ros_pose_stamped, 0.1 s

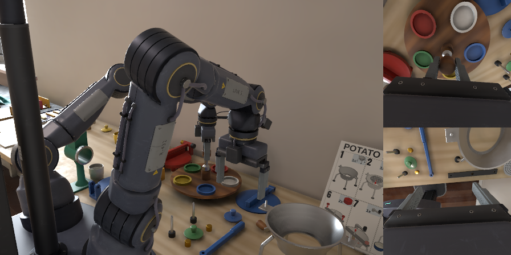R 339 -289 252, 0 0 -100, 0 -100 0, 110. L 621 44 141, 0 1 -100, -72 -70 0, 32. Base. Camera -335 -719 687, 71 62 -34, 66 -75 1
right_pose: {position: {x: 0.3390, y: -0.2892, z: 0.2522}, orientation: {x: -1.000, y: 0.000, z: 0.001, w: 0.000}}
right_gripper: {position: 0.1100}
left_pose: {position: {x: 0.6215, y: 0.0440, z: 0.1411}, orientation: {x: -0.921, y: 0.390, z: 0.003, w: 0.002}}
left_gripper: {position: 0.0322}
base: {forward: 0.0000, left: 0.0000, turn_left: 0.000}

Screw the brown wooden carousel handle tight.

right_pose: {position: {x: 0.3392, y: -0.2895, z: 0.2521}, orientation: {x: -1.000, y: 0.000, z: 0.001, w: 0.000}}
left_pose: {position: {x: 0.6225, y: 0.0436, z: 0.1413}, orientation: {x: -0.805, y: 0.593, z: 0.001, w: -0.002}}
left_gripper: {position: 0.0212}
base: {forward: 0.0000, left: 0.0002, turn_left: 0.000}
